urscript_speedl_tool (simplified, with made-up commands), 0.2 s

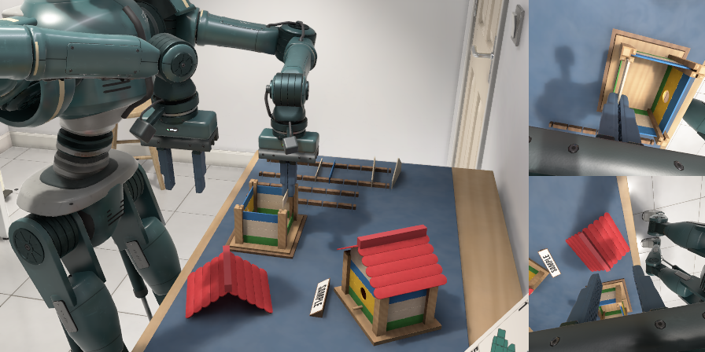R -131 430 859, 2 100 9, -97 0 23, 40. L 44 553 1068, 0 100 0, -97 0 23, 1. Base. Camera 1513, 0 44 90, 100 1 0

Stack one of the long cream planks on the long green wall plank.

right: speedl(in_tool([0.000, 0.000, 0.000, 0.00, 0.00, 0.00]), a=5)
right: rq_move(161)
left: speedl(in_tool([-0.003, 0.002, 0.011, 0.00, 0.00, 0.00]), a=5)
left: rq_move(255)
set_base([0.000, 0.000, 0.00])
